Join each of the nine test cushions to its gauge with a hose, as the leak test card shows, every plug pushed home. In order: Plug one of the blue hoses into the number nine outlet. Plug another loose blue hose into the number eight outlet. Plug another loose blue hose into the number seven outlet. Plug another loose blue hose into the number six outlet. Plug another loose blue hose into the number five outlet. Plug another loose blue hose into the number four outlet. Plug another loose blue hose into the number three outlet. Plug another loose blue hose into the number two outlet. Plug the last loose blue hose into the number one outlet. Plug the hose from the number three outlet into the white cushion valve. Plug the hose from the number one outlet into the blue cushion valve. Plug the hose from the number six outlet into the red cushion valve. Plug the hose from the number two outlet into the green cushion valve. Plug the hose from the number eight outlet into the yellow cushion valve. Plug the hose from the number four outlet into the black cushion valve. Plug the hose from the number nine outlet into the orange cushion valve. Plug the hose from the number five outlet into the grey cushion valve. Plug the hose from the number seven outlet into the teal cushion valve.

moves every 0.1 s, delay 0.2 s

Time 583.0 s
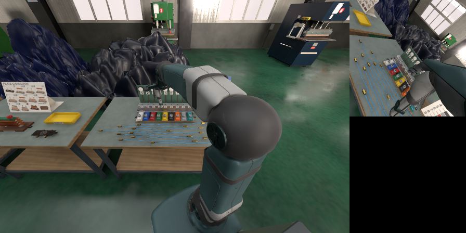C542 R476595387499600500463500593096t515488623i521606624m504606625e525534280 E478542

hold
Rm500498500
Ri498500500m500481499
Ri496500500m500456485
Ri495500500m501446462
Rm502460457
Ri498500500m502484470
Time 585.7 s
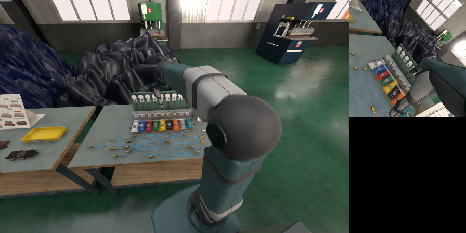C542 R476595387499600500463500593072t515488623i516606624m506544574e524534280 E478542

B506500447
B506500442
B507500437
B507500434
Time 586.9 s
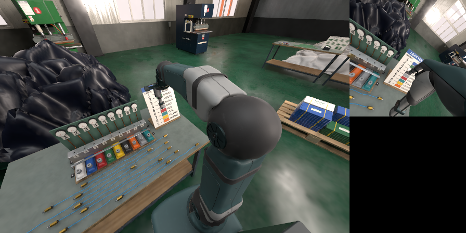C542 R476595387499600500463500593072t515488623i516606624m506544574e525534280 E478542

B509499410
B509499410
B509499410
B510499410
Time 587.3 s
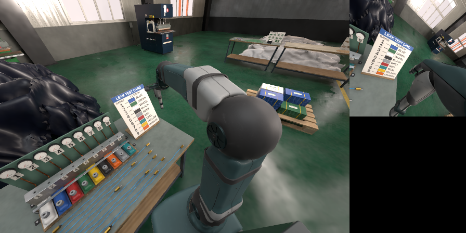C542 R476595387499600500463500593072t515488623i516606624m506544574e525534280 E478542

B510499410
B509499412
B508499413
B509499415
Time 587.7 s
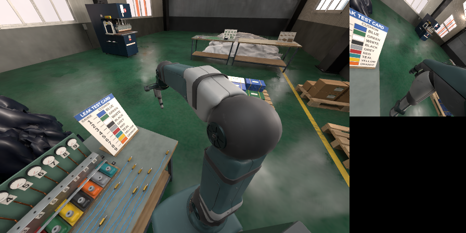C543 R476595387499600500463500593072t515488623i516606624m506544574e524534279 E478542

B509499417
B508499419
B508499423
B508499425
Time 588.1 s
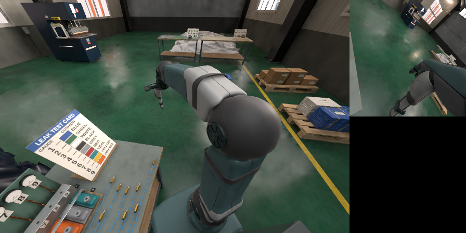C543 R476596387499600500463500593072t515488623i516606624m506544574e525534280 E478542

B507499430
B506499433
B506499437
B506499442
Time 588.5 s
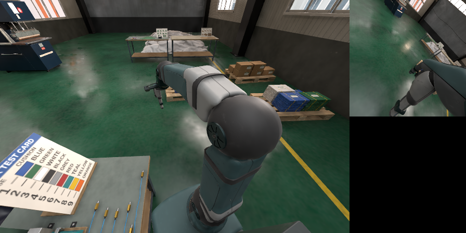C543 R476595387499600500463500593072t515488623i516606624m506544574e525534280 E478542

B506499447
R500500500 B505499452
B504499457
B504499462
